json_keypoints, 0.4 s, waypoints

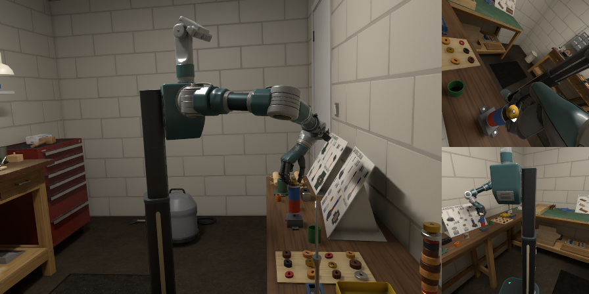R 421 -211 178, 0 2 -100, -99 -15 -1, 31, tips 15 23 124, 24 69 126, 6 70 125, -10 40 66, -21 39 60. Base. Camera -112 -1448 515, 20 97 -14, 98 -21 -5
{"arm": {"points": [420.9, -213.0, 298.2, 446.4, -206.7, 178.3, 395.9, -214.5, 178.1], "thumb": [15.0, 23.2, 124.3], "index": [23.8, 68.7, 125.8], "middle": [6.2, 69.9, 125.4], "ring": [-10.0, 40.0, 65.9], "little": [-21.4, 39.1, 59.7]}, "base": [0.0, 0.0, 0.000]}

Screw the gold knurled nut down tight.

{"arm": {"points": [420.5, -212.9, 298.5, 433.3, -205.1, 178.6, 408.4, -219.0, 178.4], "thumb": [15.0, 29.2, 124.3], "index": [24.0, 61.5, 125.6], "middle": [6.1, 63.8, 125.5], "ring": [-10.1, 40.2, 65.6], "little": [-20.7, 39.1, 58.9]}}
